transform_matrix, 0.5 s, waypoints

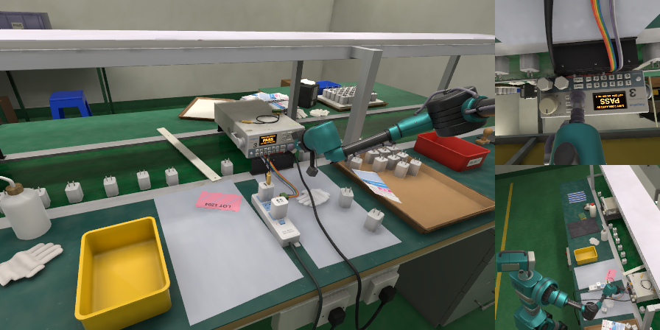R 489 -535 105, 58 -57 -58, 63 77 -12, 40. Camera 327 260 496, 32 -80 -50, -92 -39 3
matrix: -0.514 0.631 0.581 0.489 0.293 0.766 -0.572 -0.535 -0.806 -0.124 -0.579 0.105; gripper: 0.040

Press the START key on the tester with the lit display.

matrix: -0.513 0.631 0.582 0.496 0.294 0.766 -0.572 -0.541 -0.807 -0.123 -0.578 0.097
